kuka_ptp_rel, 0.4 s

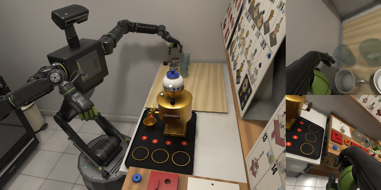R joints 100 81 -77 133 -102 83 -129, 390 -299 258, 0 0 -100, 100 0 0, 8, tips 17 31 106, 18 64 108, 7 43 74, -10 41 66, -22 39 60. L joints 74 110 -86 86 76 -48 35, 290 726 131, -1 -1 -100, -66 -75 1, 81, tips 15 1 124, 24 -95 125, 6 -95 125, -10 -40 66, -22 -39 59. Torso joints 375. Base. Camera 1024 -708 827, -51 65 -56, 83 55 -12

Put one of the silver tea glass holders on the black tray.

R: GRIP(7.7)
L: PTP_REL {A1 -0.26, A2 -0.24, A3 -0.85, A4 -0.06, A5 -0.27, A6 1.00, A7 0.61}
